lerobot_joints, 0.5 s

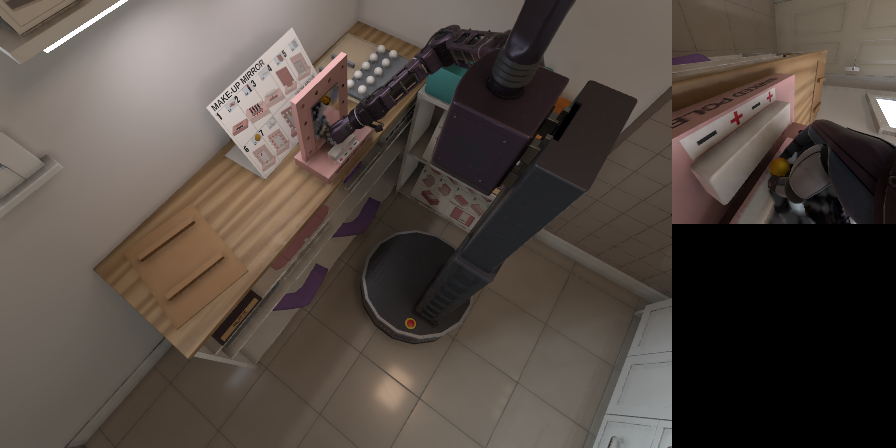R joints 55 37 -100 98 1 -28 1, 504 -36 874, 74 -8 -66, -1 99 -13, 9, tips 12 23 104, 13 54 105, 5 36 58, -8 33 52, -17 33 47. Torso joints 779. Base. Camera -22 556 1817, 29 -32 -90, -79 -61 -4
{"j1.pos": 55.3, "j2.pos": 37.2, "j3.pos": -99.6, "j4.pos": 98.1, "j5.pos": 1.3, "j6.pos": -28.1, "j7.pos": 1.0, "grip.pos": 12, "thumb_x.pos": 12.0, "thumb_y.pos": 23.4, "thumb_z.pos": 103.7, "index_x.pos": 12.7, "index_y.pos": 54.5, "index_z.pos": 104.6, "middle_x.pos": 5.2, "middle_y.pos": 36.2, "middle_z.pos": 58.0, "ring_x.pos": -8.3, "ring_y.pos": 33.4, "ring_z.pos": 52.2, "little_x.pos": -17.5, "little_y.pos": 32.9, "little_z.pos": 47.2, "t1.pos": 779.2, "forward.pos": 0.0, "left.pos": 0.0, "turn_left.pos": 0.0}

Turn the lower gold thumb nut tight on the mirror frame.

{"j1.pos": 23.4, "j2.pos": 35.8, "j3.pos": -58.4, "j4.pos": 81.6, "j5.pos": -12.9, "j6.pos": 17.5, "j7.pos": 9.0, "grip.pos": 9, "thumb_x.pos": 12.0, "thumb_y.pos": 22.1, "thumb_z.pos": 103.8, "index_x.pos": 12.5, "index_y.pos": 54.6, "index_z.pos": 104.6, "middle_x.pos": 5.3, "middle_y.pos": 36.2, "middle_z.pos": 56.7, "ring_x.pos": -8.3, "ring_y.pos": 33.4, "ring_z.pos": 50.6, "little_x.pos": -17.8, "little_y.pos": 32.9, "little_z.pos": 46.8, "t1.pos": 779.4, "forward.pos": 0.1, "left.pos": 0.2, "turn_left.pos": 0.0}
